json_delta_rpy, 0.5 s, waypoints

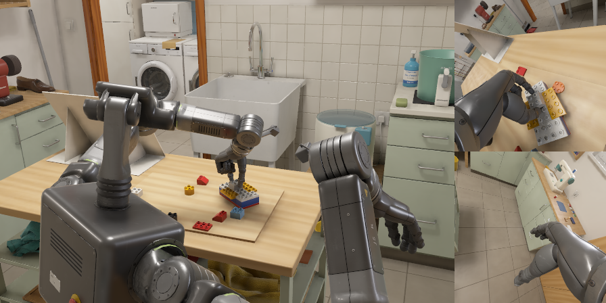R 330 -407 232, 0 0 -100, 98 -20 0, 96, tips 15 -12 123, 21 106 124, 4 106 125, -13 107 122, -28 104 102. L 580 239 65, 0 -1 -100, -11 -99 1, 20, tips 17 -22 124, 20 -69 126, 7 -45 63, -10 -43 56, -22 -42 51. Base. Camera -295 -776 687, 60 71 -36, 76 -65 -3

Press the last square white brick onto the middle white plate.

{"right": {"position": {"x": -0.2, "y": -0.4, "z": -0.3}}, "left": {"position": {"x": -36.6, "y": 36.7, "z": 41.5}, "rotation": {"roll": 0.1, "pitch": 0.0, "yaw": -7.7}, "grip": 0.26, "thumb": {"thumb_x": -1.3, "thumb_y": 2.7, "thumb_z": 0.0}, "index": {"index_x": -4.7, "index_y": -5.7, "index_z": -1.0}, "middle": {"middle_x": -1.0, "middle_y": 1.3, "middle_z": 10.1}, "ring": {"ring_x": 0.1, "ring_y": 2.2, "ring_z": 8.0}, "little": {"little_x": 0.1, "little_y": 1.8, "little_z": 7.0}}}
